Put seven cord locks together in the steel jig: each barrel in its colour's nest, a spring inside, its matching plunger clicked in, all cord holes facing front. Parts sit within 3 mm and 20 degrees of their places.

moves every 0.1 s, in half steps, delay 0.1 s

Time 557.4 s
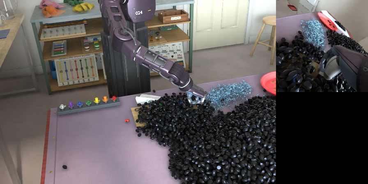C530 R548676527499600506600500510000t514533590i516546592m505538555r491536549l482535544e473605548

hold
hold
hold
hold
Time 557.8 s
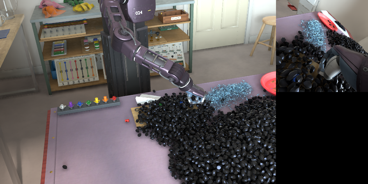C530 R548676527499600506600500510000t514533590i516546592m505538555r491536549l482535544e473605548

hold
hold
hold
hold
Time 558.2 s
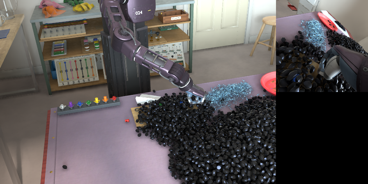C530 R548676527499600506600500510000t514533590i516546592m505538555r491536549l482535544e473605548

hold
hold
hold
hold
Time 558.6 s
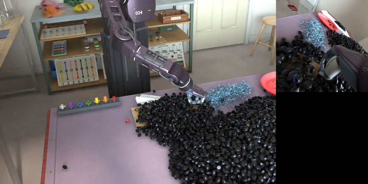C530 R548676527499600506600500510000t514533590i516546592m505538555r491536549l482535544e473605548

hold
hold
hold
hold
